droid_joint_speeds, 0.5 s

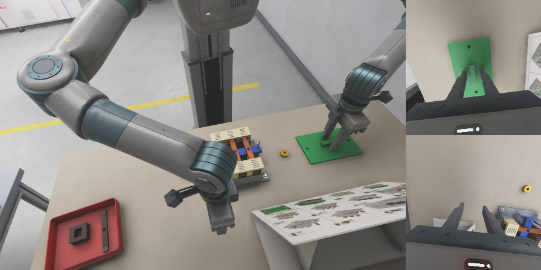R joints 81 39 -97 86 -96 77 -32, 666 -261 93, 0 0 -100, -99 17 0, 56. L joints 77 40 -104 107 -107 72 -29, 546 205 26, 0 0 -100, 98 -17 0, 40. Torso joints 826. Base. Camera 851 -314 676, -61 15 -78, 34 94 -9

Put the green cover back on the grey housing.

[0.00, 0.00, 0.00, 0.00, 0.00, 0.00, 0.00, 0.56, 0.00, 0.00, 0.00, 0.00, 0.00, 0.00, 0.00, 0.94, 0.000, 0.000, 0.000, 0.000]
